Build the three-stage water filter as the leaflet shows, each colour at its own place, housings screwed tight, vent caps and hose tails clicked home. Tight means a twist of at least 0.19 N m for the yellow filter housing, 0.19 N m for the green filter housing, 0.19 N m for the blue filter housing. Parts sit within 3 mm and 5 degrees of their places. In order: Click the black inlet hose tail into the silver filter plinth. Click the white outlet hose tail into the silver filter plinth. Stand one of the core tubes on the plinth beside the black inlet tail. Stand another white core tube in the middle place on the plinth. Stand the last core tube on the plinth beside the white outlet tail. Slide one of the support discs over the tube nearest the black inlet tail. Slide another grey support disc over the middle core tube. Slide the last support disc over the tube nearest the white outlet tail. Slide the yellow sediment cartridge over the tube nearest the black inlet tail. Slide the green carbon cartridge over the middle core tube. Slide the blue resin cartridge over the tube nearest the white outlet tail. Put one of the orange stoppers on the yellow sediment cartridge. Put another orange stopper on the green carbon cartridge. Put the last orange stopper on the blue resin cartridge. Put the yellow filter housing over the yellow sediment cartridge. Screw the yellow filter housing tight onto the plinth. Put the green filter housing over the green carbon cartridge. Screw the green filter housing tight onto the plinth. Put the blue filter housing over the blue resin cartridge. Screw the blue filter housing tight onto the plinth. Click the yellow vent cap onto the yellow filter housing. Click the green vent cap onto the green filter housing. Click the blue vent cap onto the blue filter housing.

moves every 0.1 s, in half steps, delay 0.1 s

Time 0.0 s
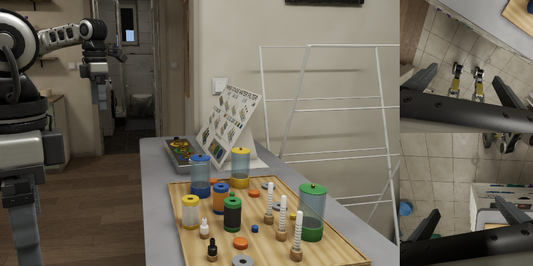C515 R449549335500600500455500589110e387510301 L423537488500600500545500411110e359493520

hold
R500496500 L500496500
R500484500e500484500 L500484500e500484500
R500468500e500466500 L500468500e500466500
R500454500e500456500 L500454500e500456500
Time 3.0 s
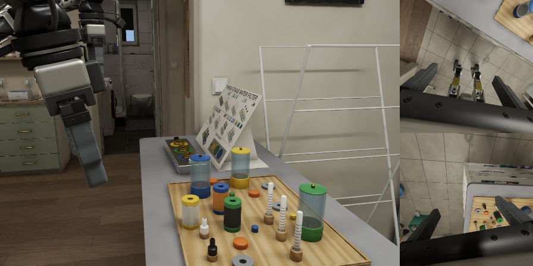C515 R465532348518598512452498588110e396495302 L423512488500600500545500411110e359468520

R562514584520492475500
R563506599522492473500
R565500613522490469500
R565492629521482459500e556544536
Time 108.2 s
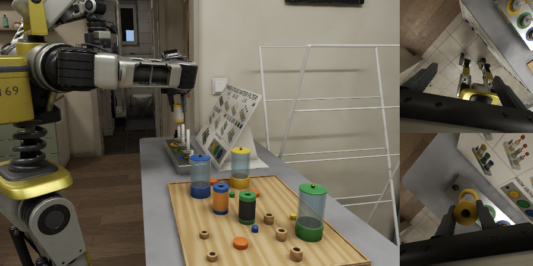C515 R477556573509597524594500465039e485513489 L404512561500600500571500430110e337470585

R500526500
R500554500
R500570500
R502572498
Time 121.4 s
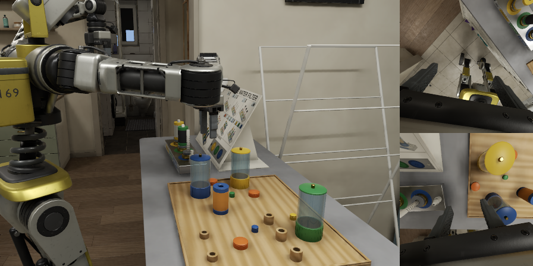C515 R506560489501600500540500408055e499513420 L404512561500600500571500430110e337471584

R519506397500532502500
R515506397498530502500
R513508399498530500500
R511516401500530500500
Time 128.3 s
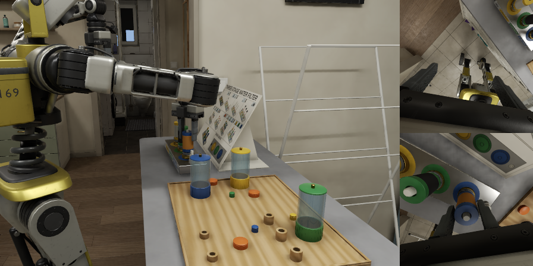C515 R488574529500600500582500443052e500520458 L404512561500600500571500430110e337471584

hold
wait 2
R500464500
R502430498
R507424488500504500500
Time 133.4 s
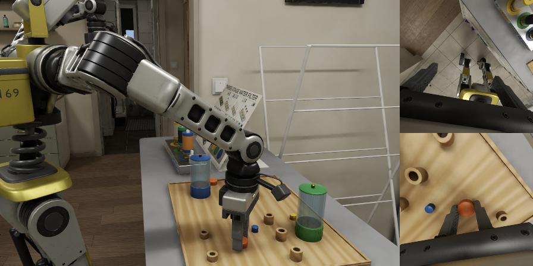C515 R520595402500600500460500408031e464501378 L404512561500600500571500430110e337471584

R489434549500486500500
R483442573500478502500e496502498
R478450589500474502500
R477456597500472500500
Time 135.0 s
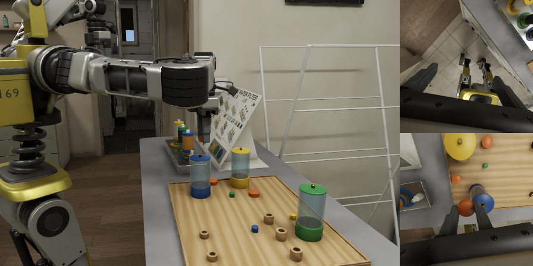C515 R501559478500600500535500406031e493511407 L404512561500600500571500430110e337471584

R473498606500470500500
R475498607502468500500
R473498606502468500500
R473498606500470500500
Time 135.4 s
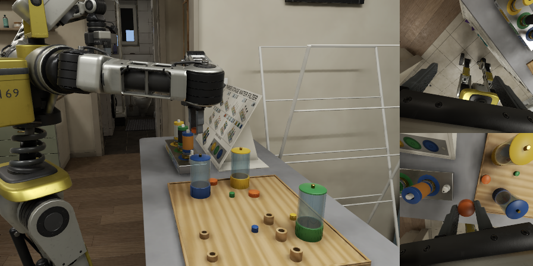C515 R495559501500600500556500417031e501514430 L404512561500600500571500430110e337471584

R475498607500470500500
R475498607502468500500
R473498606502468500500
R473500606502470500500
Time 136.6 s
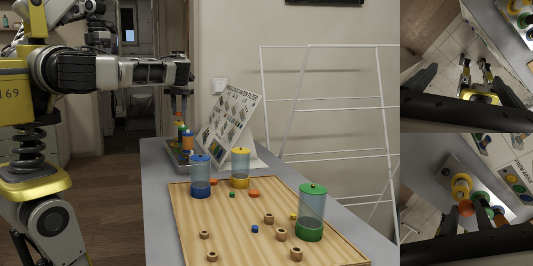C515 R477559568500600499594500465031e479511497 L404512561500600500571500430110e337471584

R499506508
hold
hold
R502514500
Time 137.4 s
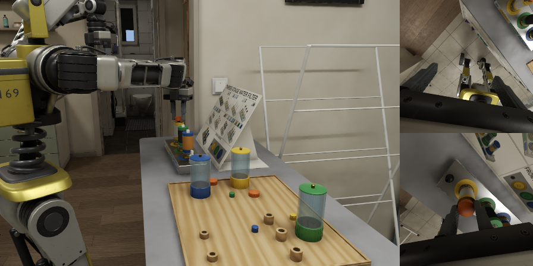C515 R477566572500600500594500465031e475513500 L404512561500600500571500430110e337471584

R500504500
hold
hold
R500502500500500502513
R500500500
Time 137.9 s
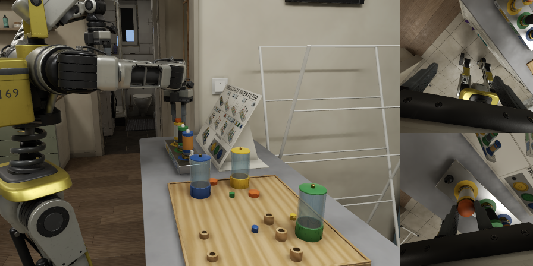C515 R477567572501600500594500465031e475514500 L404512561500600500571500430110e337471584

R500500500500500500500
hold
hold
hold
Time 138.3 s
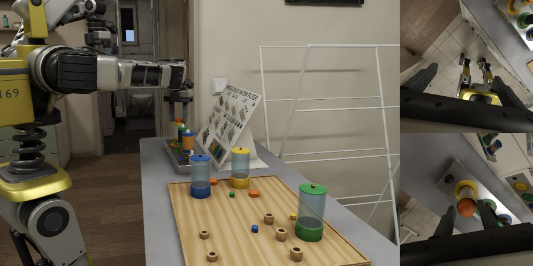C515 R477567572500600500594500465044e475514500 L404512561500600500571500430110e337471584

hold
R500482500
R500466498
R503456488
R508458472500500500503
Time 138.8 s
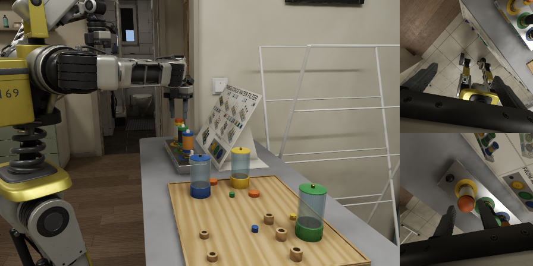C515 R477562571500600500594500465044e475512500 L404512561500600500571500430110e337471584

R516474445502500500500
R525492422
R532502406502500498500
R533504400502500498500
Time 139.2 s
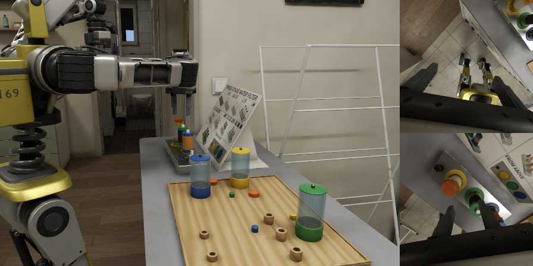C515 R481557558501600502594500465047e486511489 L404512561500600500571500430110e337471584

R535504398502498500500
R539504398502498500500
R543506401502500500500
R543504403502500500500
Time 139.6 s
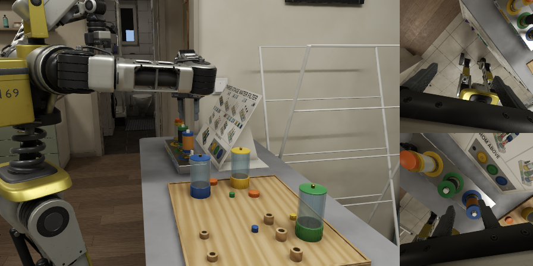C515 R490558536502600504594500465047e498514466 L404512561500600500571500430110e337471584

R545504403502498500500
R549504403502498498500
R551504405504500498500
R550504407
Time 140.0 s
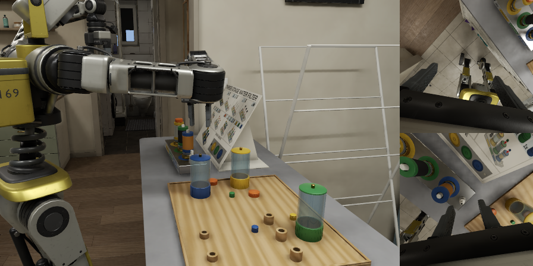C515 R500559515503600507594500466047e502514443 L404512561500600500571500430110e337471584

R554502409502500500500
R556502412
R558504410502498498500
R560504412504498498500
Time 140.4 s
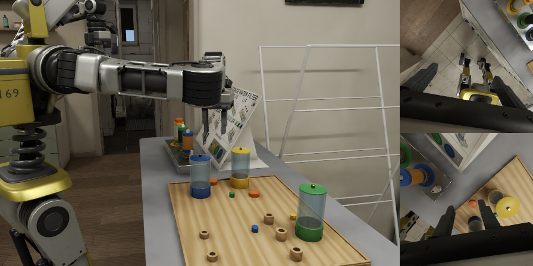C515 R512559496503600509594500466047e499514422 L404512561500600500571500430110e337471584

R562504414504500498500
R564506416
R564514420502500498500
R559526426
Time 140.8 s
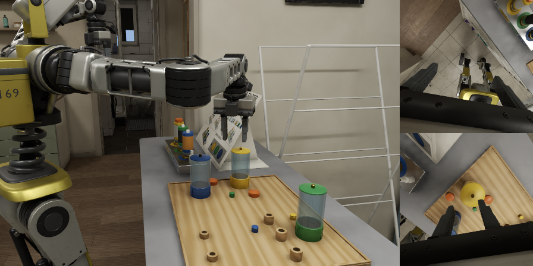C515 R526561477504599512594500467047e493512407 L404512561500600500571500430110e337471584

R548552441502500500500
R535578458
R524594474
R515596483
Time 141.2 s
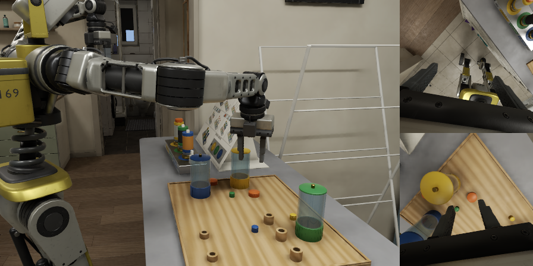C515 R536574465504599513594501467047e490512401 L404512561500600500571500430110e337471584

R509580491
R504556496
R500530500
hold
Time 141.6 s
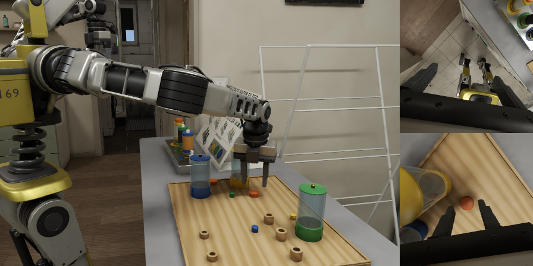C515 R537589464504599513594500467047e491515403 L404512561500600500571500430110e337471584

hold
hold
hold
R500516498e502496502
R500534496
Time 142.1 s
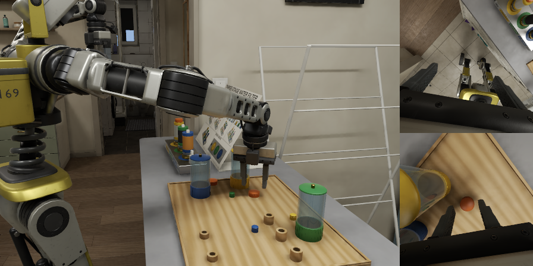C515 R537590464505599513594500467047e491515403 L404512561500600500571500430110e337471584

R500534498
R498526500
R500512500
hold
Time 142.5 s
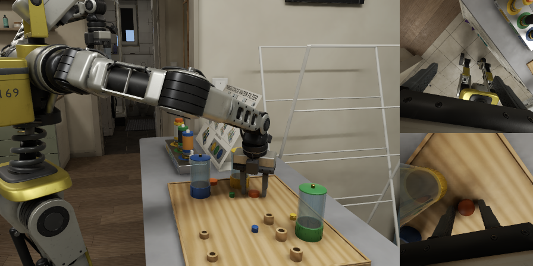C515 R537596463504599513594500467047e491516404 L404512561500600500571500430110e337471584

R500500500
R500500500500498500479
hold
hold
hold
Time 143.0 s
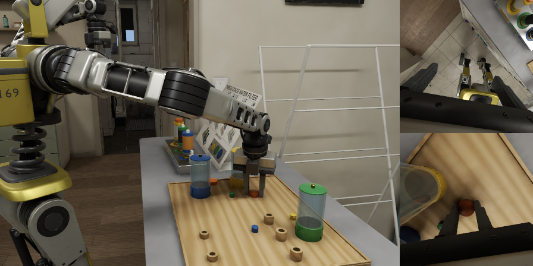C515 R537596463504599513595500467031e491516404 L404512561500600500571500430110e337471584

hold
R500500500500502500495
hold
hold
R500470500
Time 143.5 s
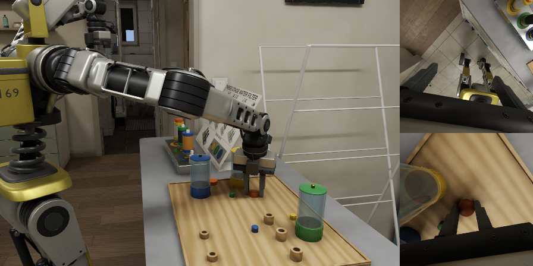C515 R537596463504599513594500467031e491516404 L404512561500600500571500430110e337471584

R498438502
R494412504
R487400507
R479394515
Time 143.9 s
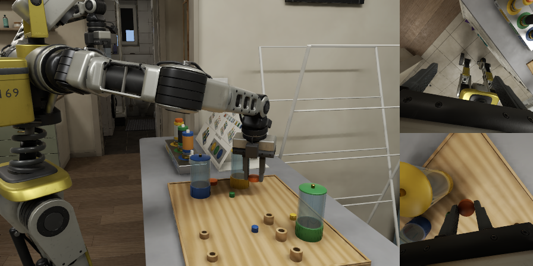C515 R536582464505599513594500467031e490513402 L404512561500600500571500430110e337471584

R466400522
R447424537500502500500
R430450551500504500500
R421474565500504500500
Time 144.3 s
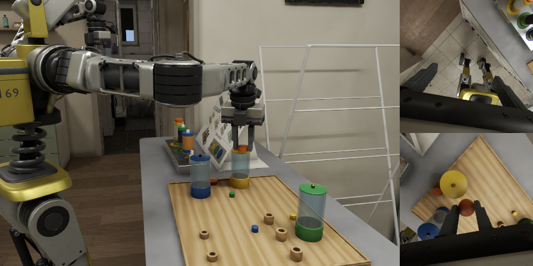C515 R527563470505599513594500466031e489510399 L404512561500600500571500430110e337471584

R419488573500504500500
R420494579500504502500e529506546
R426496583500504502500
R430496587500504500500
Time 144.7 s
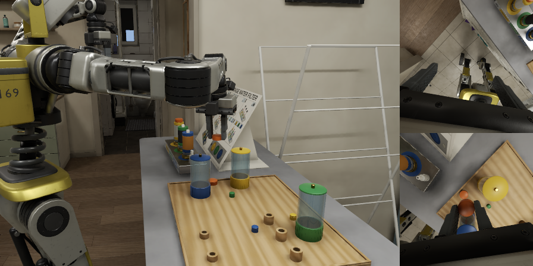C515 R510560486505599513593500463031e493511406 L404512561500600500571500430110e337471584

R434496592500504500500
R441494596502504500500
R445494599502504500500
R451494601500504500500
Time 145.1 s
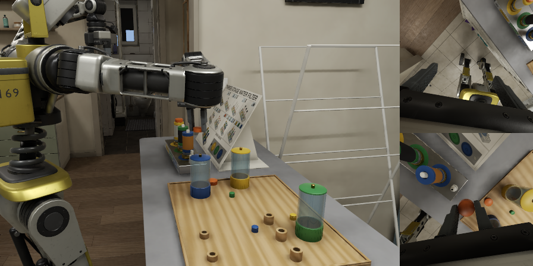C515 R495559506506599513592500460031e500514425 L404512561500600500571500430110e337471584

R457496603500504500500e506502615
R465498606500504500500e499494610
R469498606502504500500e488496611
R475500607502504500500
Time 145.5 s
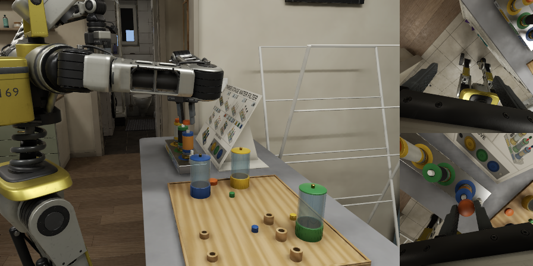C515 R486558529506599512590500457031e502515450 L404512561500600500571500430110e337471584

R481502603502504500500
R486510581
R492516554
R500514526
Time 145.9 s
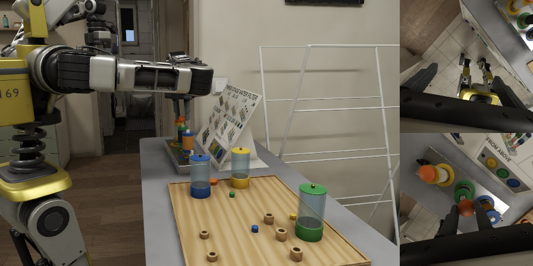C515 R482559547506599512589500455031e496515471 L404512561500600500571500430110e337471584

R501506508
hold
hold
R500514500
R500528500
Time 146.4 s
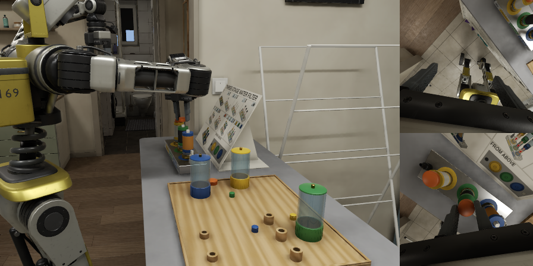C515 R482561551506599513589500455031e495515474 L404512561500600500571500430110e337471584

R500530500
R500522500
R500512498
hold
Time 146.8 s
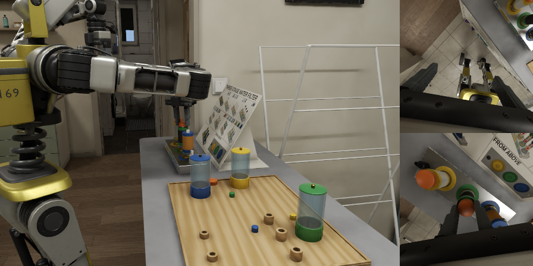C515 R482566551506599513589500455031e495518474 L404512561500600500571500430110e337471584

hold
hold
R500500500498500500513
hold
R500500500500500500500
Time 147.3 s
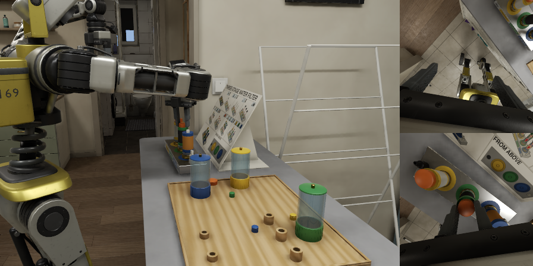C515 R482566550506599512589500455042e495518474 L404512561500600500571500430110e337471584

R500498500
hold
hold
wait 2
R500484500
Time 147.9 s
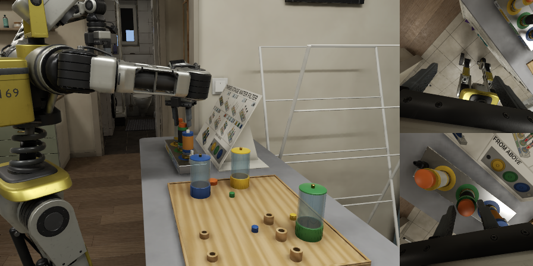C515 R482566550506599512589500455044e495518474 L404512561500600500571500430110e337471584

R502466498500504500500
R511458485500518500500
R524460466500536500503
R536474446500558500500
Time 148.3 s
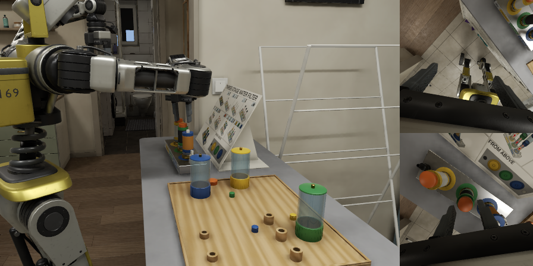C515 R483560549507599512587500450044e495515473 L404512561500600500571500430110e337471584

R541492433500572500500
R543504427500578500500
R541510425500580500500
R537520422500580500500
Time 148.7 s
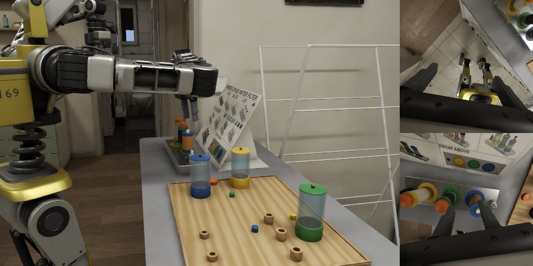C515 R492557536512599508552500415047e499515462 L404512561500600500571500430110e337471584

R535528422500578500500
R531538422498578500500
R529546422498580500500
R528550420500580500500
